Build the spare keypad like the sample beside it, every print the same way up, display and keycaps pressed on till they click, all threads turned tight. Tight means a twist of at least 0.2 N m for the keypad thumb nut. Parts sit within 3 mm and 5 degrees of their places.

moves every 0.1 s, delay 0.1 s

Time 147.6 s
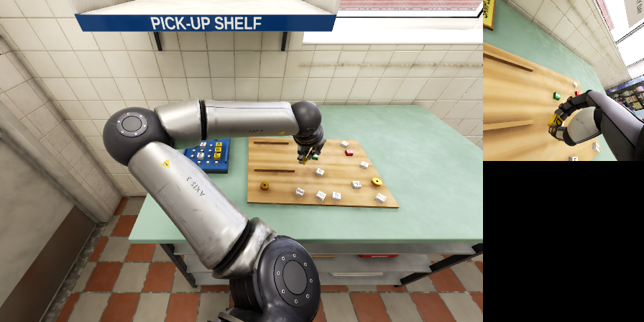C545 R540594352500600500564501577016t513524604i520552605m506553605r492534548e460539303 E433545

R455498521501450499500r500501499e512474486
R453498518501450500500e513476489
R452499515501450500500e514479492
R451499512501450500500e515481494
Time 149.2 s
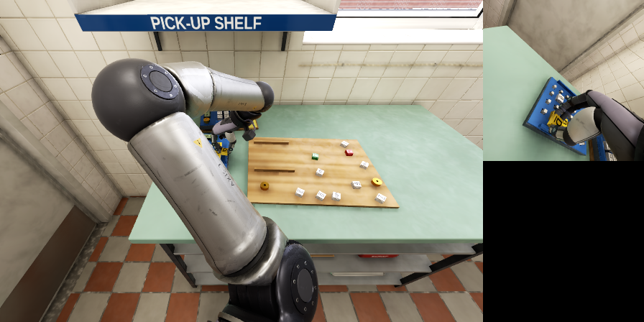C545 R482595359500600500402500521016t513524604i520552605m506553605r492535547e470525298 E433545

R488516496
R494511497500494501500
hold
hold
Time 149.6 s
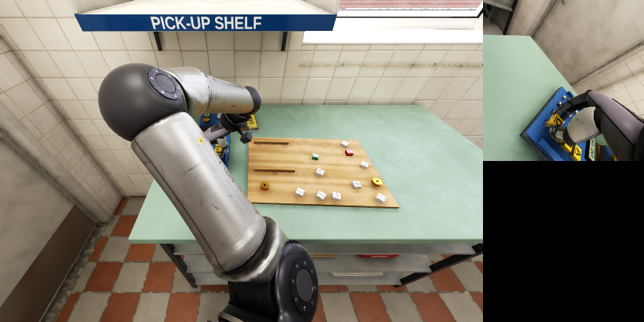C545 R477600357500600500400500501016t513524604i520552605m506553605r492535547e470527300 E433545

hold
hold
R500501500500504500500
R499503500500507500500
R499505499500507500500
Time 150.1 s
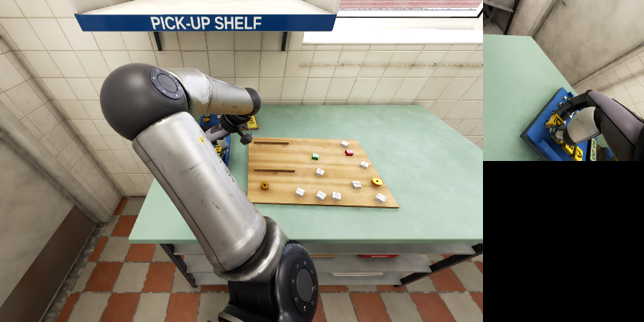C545 R477600357500600500400500500016t513524604i520552605m506553605r492535547e470527301 E433545

R499506499500505500500
R499507499
R500507499
R500505499
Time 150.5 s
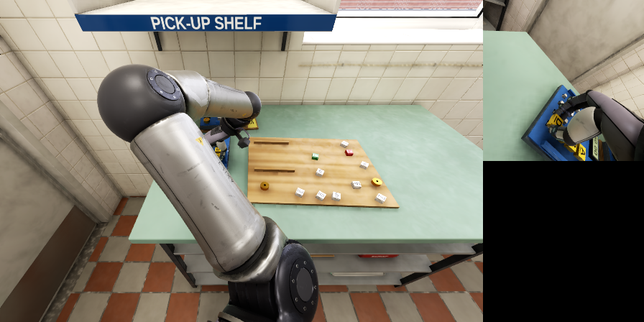C545 R477602357500600500400500507016t513524604i520552605m506553605r492535547e470527300 E433545

R500503499
hold
hold
hold
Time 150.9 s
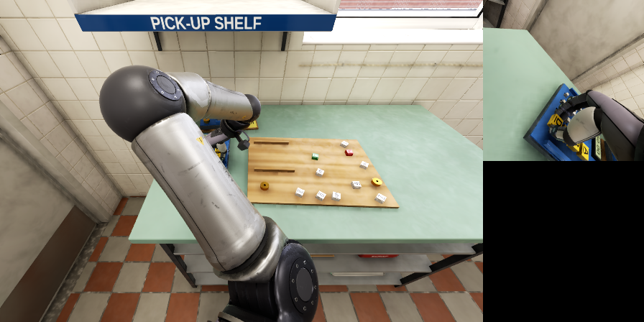C545 R477604357500600500400500507016t513524604i520552605m506552605r492535547e469527301 E433545

Rt501508498i500496499r500501500
R500500499t500503500i500499500m500499500r500501500
Rt500499500i500501500m500501500r500499500
R500499499t500498500i500502500m500502500r500499500
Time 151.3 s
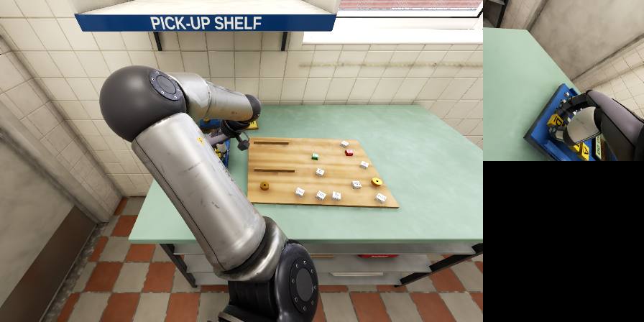C545 R477604357500600500400500507017t513523604i520552605m506553605r492536547e469527301 E433545

Rt500497500i500503500m500504500
R500497499t500496500i500504500m500505500
R499494499i500507500m500506500r500499504
R499491499
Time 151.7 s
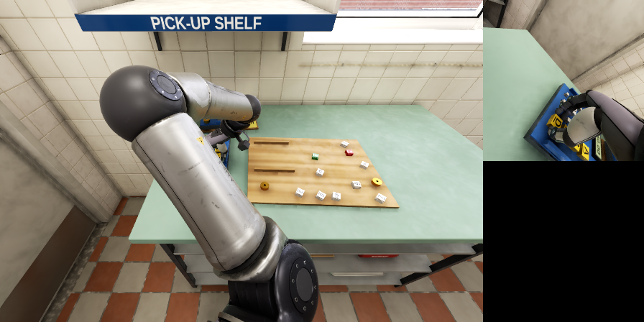C545 R477604357500600500400500507025t513519604i520556605m506557605r492535547e470527301 E433545

R500488499m500503500r500499505e498499496
R500487499r500500505
R500490499r500500504
hold
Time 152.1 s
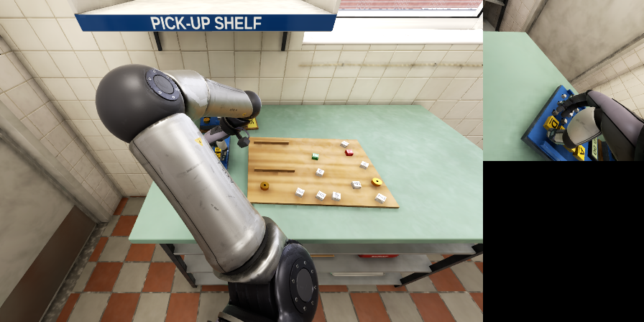C545 R477600357500600500400500507030t513518604i520561605m506561605r492534554e469527299 E433545

hold
R500498499
hold
hold
hold
